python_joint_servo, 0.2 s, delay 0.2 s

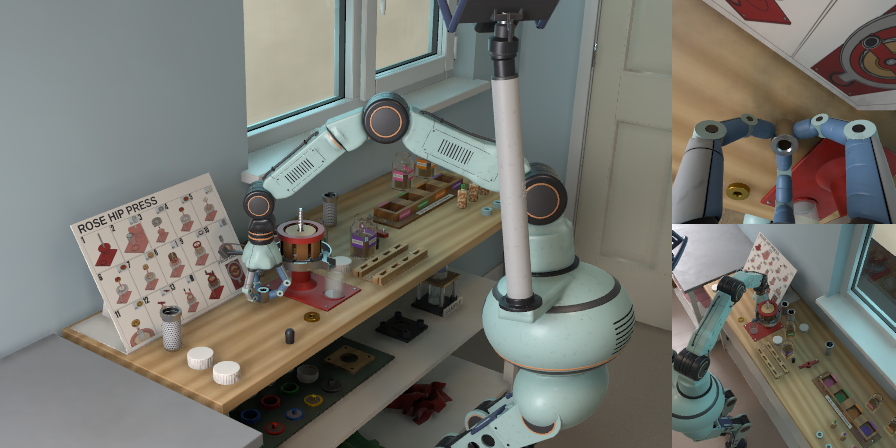R joints -32 51 73 -7 49 124, 497 327 11, 0 -1 -100, 4 -100 1, 25, tips 0 -20 133, 18 10 133, -18 11 133. Torso joints 240. Base. Camera -818 1816 1041, 55 -74 -39, -80 -60 1
arm.servo_j([-0.555, 0.891, 1.265, -0.125, 0.855, 2.161])
arm.gripper.move(0.025)
arm.move_thumb(0.000, -0.020, 0.133)
arm.move_index(0.018, 0.010, 0.133)
arm.move_middle(-0.018, 0.011, 0.133)
torso.move(0.240)
base.move(0.000, 0.000, 0.000)

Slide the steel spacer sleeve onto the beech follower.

arm.servo_j([-0.557, 0.861, 1.272, -0.123, 0.877, 2.160])
arm.gripper.move(0.008)
arm.move_thumb(0.000, -0.016, 0.129)
arm.move_index(0.008, 0.004, 0.127)
arm.move_middle(-0.008, 0.005, 0.127)
